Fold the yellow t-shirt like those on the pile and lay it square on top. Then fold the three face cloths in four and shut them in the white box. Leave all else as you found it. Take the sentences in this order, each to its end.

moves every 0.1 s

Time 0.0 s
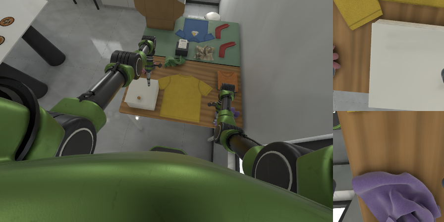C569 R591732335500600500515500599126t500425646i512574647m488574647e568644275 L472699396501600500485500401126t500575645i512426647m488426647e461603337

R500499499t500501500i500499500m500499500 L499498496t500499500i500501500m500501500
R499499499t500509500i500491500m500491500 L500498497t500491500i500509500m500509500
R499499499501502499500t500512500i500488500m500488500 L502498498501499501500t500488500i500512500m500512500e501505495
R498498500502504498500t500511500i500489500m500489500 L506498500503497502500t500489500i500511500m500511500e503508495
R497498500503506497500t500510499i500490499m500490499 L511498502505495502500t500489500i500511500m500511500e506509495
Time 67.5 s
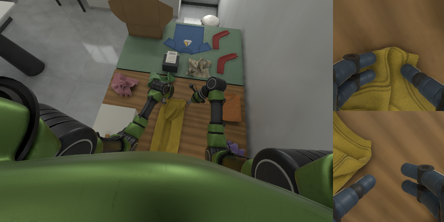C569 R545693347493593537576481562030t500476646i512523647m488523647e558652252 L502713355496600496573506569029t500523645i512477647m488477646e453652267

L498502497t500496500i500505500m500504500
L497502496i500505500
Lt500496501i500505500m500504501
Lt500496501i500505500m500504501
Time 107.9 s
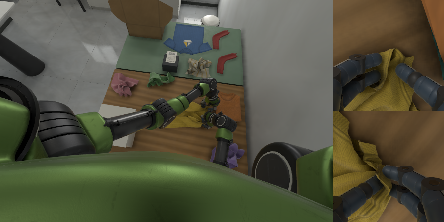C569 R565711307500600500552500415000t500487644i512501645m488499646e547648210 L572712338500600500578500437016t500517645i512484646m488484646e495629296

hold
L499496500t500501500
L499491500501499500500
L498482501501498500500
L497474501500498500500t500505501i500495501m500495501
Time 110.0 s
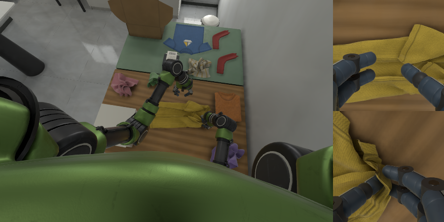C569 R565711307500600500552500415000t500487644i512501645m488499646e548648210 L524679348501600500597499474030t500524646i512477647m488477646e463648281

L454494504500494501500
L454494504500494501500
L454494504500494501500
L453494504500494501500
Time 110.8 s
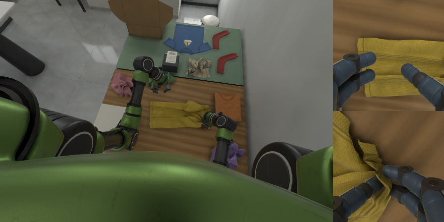C569 R565711307500600500552500415000t500487644i512501645m488499646e548648210 L491675351501600500599499489030t500524646i512477647m488477646e453651275

L451496502500494501500
L451497502499494500500
L451497502499494500500
L452498502500494501500
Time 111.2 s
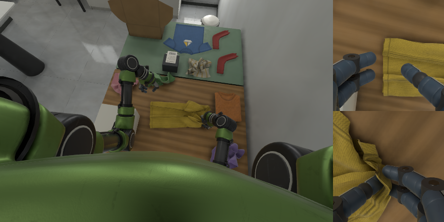C569 R565711307500600500552500415000t500487644i512501645m488499646e548648210 L473674353501600500600499496030t500524646i512477647m488477646e449652273

L457498501500495501500
L464499500500496501500
L475499499
L484499500500498501500
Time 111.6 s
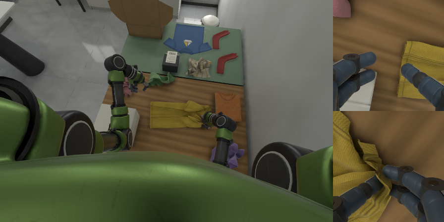C569 R565711307500600500552500415000t500487644i512501645m488499646e548648210 L460674353501600500600499501030t500524646i512477647m488477646e447652273

L492499500
hold
hold
hold
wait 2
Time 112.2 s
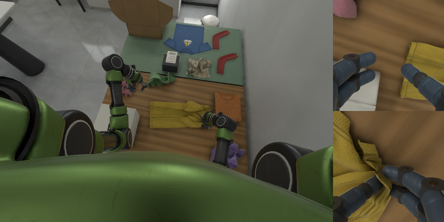C569 R565711307500600500552500415000t500487644i512501645m488499646e548648210 L458674353500600500600500502030t500524646i512477647m488477646e447652273

hold
L501500499
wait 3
R500501499
R500503499
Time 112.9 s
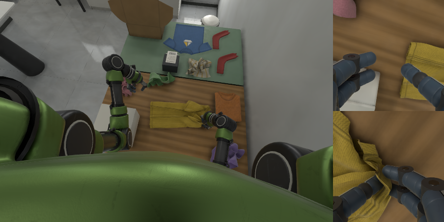C569 R565711307500600500552500415000t500487644i512501645m488499646e548648210 L458674353500600500600500502030t500524646i512477647m488477646e447652273

R500504499
R500504499
hold
hold
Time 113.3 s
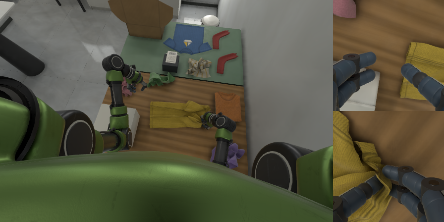C569 R565712307500600500552500415000t500487644i512501645m488499646e548648210 L458674353500600500600500502030t500524646i512477647m488477646e447652273

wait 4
R501501499
hold
hold
hold
R501500498i500480488m500478486
R502500497t500519490i500489493m500488492
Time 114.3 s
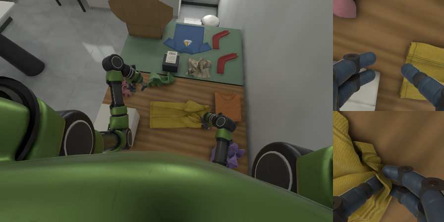C569 R565712307500600500552500415000t500487644i512501645m488499646e548648210 L458674353500600500600500502030t500524646i512477647m488477646e447652273

R502500496t500502498i500507499m500508498
R502500496t500490502i500520502m500522501
R502500496t500487503i500521502m500523501
R502499496t500485503i500519502m500520502
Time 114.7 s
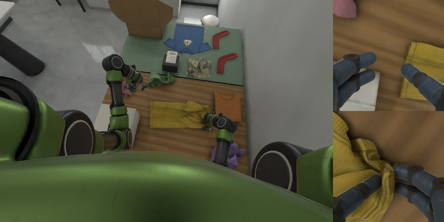C569 R566712306500600500552500415017t500481645i512516646m488515646e547648210 L458674353500600500600500502030t500524646i512477647m488477646e447652273

R502499496i500508500m500509500
R502500496i500502500m500502500
R502500497
R501500497
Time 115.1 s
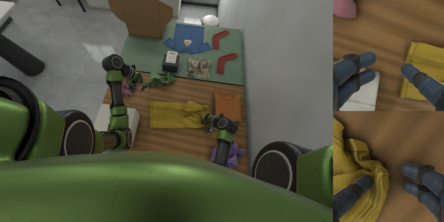C569 R565713306500600500552500415034t500473646i512524647m488524646e545648210 L456675353500600500600500503030t500524646i512477647m488477646e445653273

hold
Rt500501500
R500497499t500502500
R500494499
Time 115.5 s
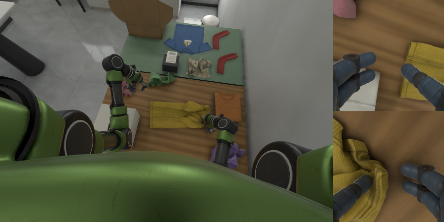C569 R567712305500600500552500414033t500473646i512523647m488523646e546647209 L458674353500600500600500502030t500524646i512477647m488477646e447652273

R500488499t500502500
R501483499t500502500
R501477499
R501473497500499500500
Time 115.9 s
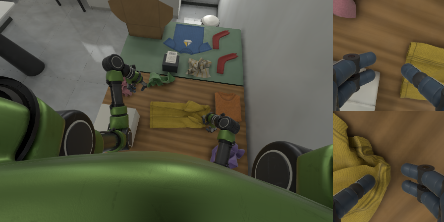C569 R567707304500600500552500414031t500475646i512523647m488523646e546647208 L458674353500600500600500502030t500524646i512477647m488477646e447652273

R501471495500496500500
R501471493500493500500
R500474490500491500500
R500482491500493500500
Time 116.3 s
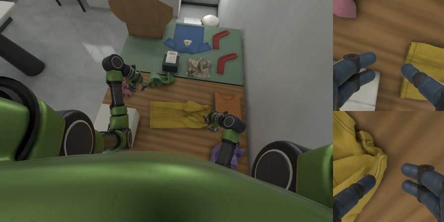C569 R567697303501600501558500418030t500476646i512523647m488523646e544647208 L458674353500600500600500502030t500524646i512477647m488477646e447652273

hold
R500497497
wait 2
R500500499
L501499498
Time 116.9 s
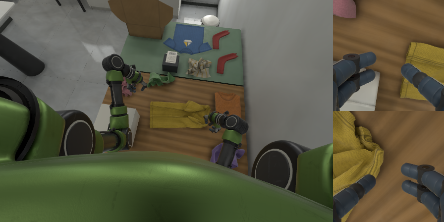C569 R567695301500600500560500420030t500476646i512523647m488523646e544646208 L458674353500600500600500502030t500524646i512477647m488477646e447652273

L503499498
L507500499
L514500499500501500500
L522501499500502500500
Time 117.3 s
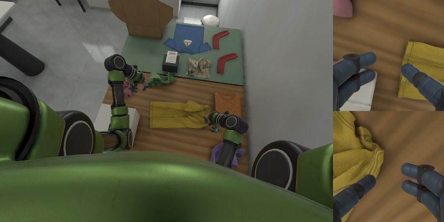C569 R565696302500600500561500420030t500476646i512523647m488523646e542647208 L459675353500600500600500502030t500524646i512477647m488477646e446653273

L531502499
L537504499501503500500
L541506499501503499500
L542507499500503499500
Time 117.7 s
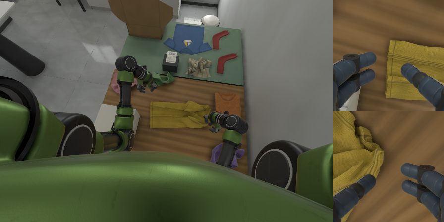C569 R567695301500600500560500420030t500476646i512523647m488523646e544646208 L474676353500600500600500498030t500524646i512477647m488477646e449652273

L542507499500503499500
L542508499500503500500
L542509499501503500500
L541510498501503500500
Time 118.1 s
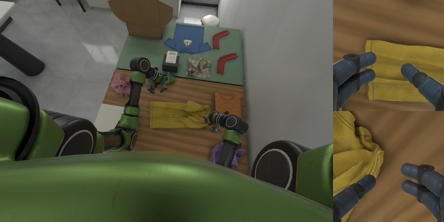C569 R567695301500600500560500420030t500476646i512523647m488523646e544646208 L489679353499600500600501495030t500524646i512477647m488477646e452651274

L541510498500503499500
L540511498500503499500
L540511498500503499500
L540512498501503499500
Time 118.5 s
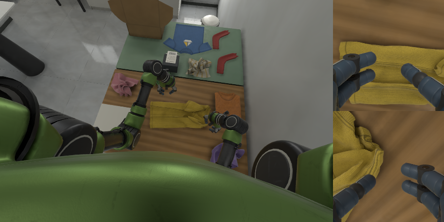C569 R567695301500600500560500420030t500476646i512523647m488523646e543646208 L504683353499600500600501491030t500524646i512477647m488477646e456651276

L539512498501503499500
L539513498500504499500
L538513498500505500500
L538515497500505500500
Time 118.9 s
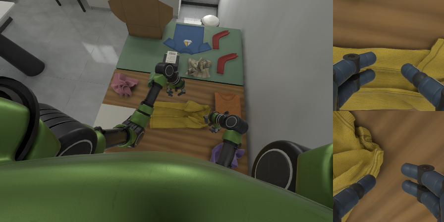C569 R567695301500600500560500420030t500476646i512523647m488523646e543646208 L517688352499600500599501486030t500524646i512477647m488477646e460649279

L538516497501505499500
L538518497500505499500
L537519497500506499500
L537520497500506499500
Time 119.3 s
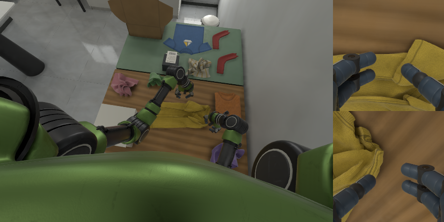C569 R567695301500600500560500420030t500476646i512523647m488523646e543646208 L531695351499600500598501480030t500524646i512477647m488477646e465648283

L536521497501506499500
L535522497501505499500
L531520497501505500500
L525516497500504500500
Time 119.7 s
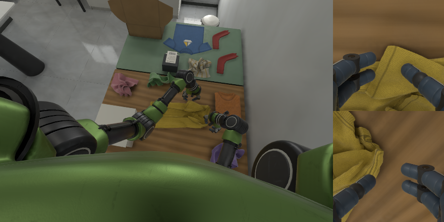C569 R567695301500600500560500420030t500476646i512523647m488523646e543646208 L543703351499600500596501473030t500524646i512477647m488477646e472645287

L517511497
L511507498500502499500
hold
hold
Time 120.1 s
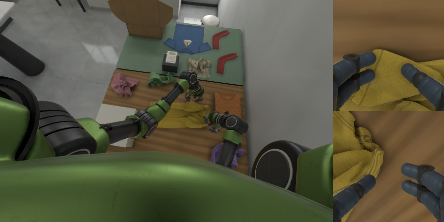C569 R567695301500600500560500420030t500476646i512523647m488523646e543646208 L547705350500600500596500471030t500524646i512477647m488477646e475643289

hold
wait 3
R499499499500499500500
hold
hold
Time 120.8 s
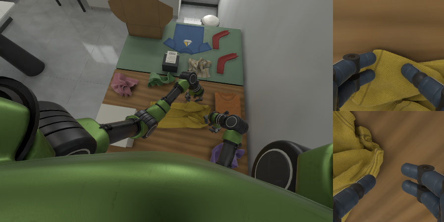C569 R567695301500600500561500421030t500476646i512523647m488523646e543646208 L547705350500600500596500471030t500524646i512477647m488477646e475643289

hold
L499501500
L499504500
L499509499500501500500
L499513498500502500500
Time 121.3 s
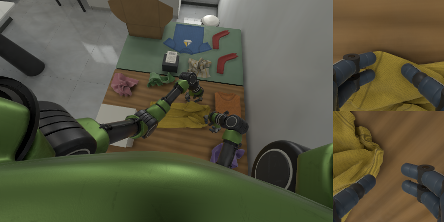C569 R567695301500600500561500421030t500476646i512523647m488523646e543646208 L547708350500600500596500471030t500524646i512477647m488477646e475643289

L499515498
L500516498500502500500
L500512499
L500508499
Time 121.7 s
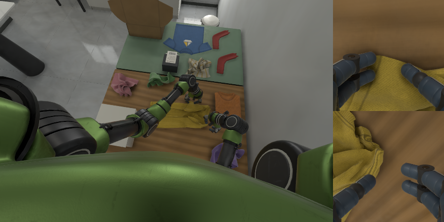C569 R567695301500600500561500421030t500476646i512523647m488523646e543646208 L547713350499600500595500469030t500524646i512477647m488477646e476642290

L499504499
hold
L499502499500501500500
R500500500
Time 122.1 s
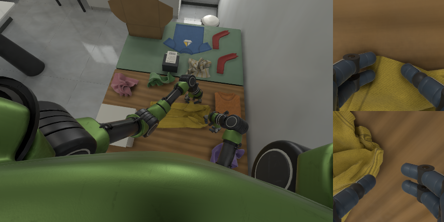C569 R565696302500600500561500421030t500476646i512523647m488523646e542647209 L545714351500600500595500469029t500524646i512477647m488477646e474643290

Lt500501500
Lt500496500i500505500m500503501
L500502498t500495500i500506500m500504501
L501502498m500504500
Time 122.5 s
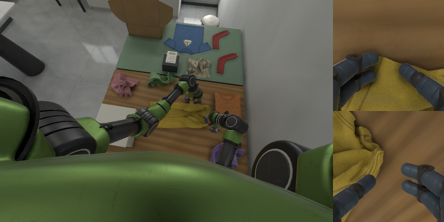C569 R565696302500600500561500421030t500476646i512523647m488523646e542648209 L545714351500600500595500468023t500520645i512481647m488479647e474643291

L502502497t500495500i500506500m500505500
L503502497t500495500i500506500m500505500
L503502497t500495500i500506500m500505500
L503502497t500495500i500506500m500505500
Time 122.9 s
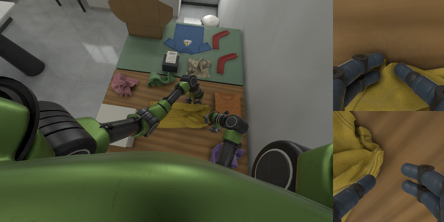C569 R565696302500600500561500421030t500476646i512523647m488523646e542648209 L546714350500600500595500468012t500515645i512487647m488484646e475643291

L503502497t500495500i500506500m500505500
L503502497t500496500i500506499
L503502497t500496500i500506499m500504500
L503502497t500496500i500505500m500504500
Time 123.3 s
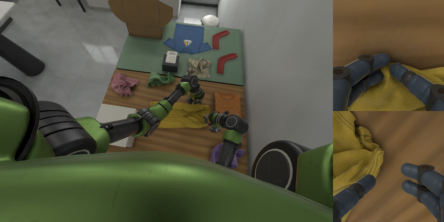C569 R565696302500600500561500421030t500476646i512523647m488523646e542648209 L548714350500600500595500468002t500510645i512493646m488488646e476643291

Lt500496500i500505500m500504500
Lt500496500i500504500m500504500
Lt500496501i500505500m500504501
Lt500496500m500504500
